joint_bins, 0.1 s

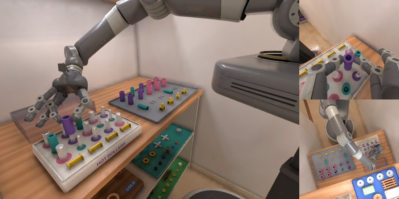R joints -26 75 29 56 -11 96 -63, 403 539 137, -75 29 -59, 37 93 -1, 24, tips 0 -27 175, 30 94 176, 0 21 178, -30 99 175. Torso joints 861. Base. Camera -97 494 392, 79 -44 -43, -49 -87 -2

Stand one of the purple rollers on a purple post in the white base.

127 132 128 125 128 127 127 15 128 128 128 128 128 128 128 128 128 128 128 128 128 128 128 128
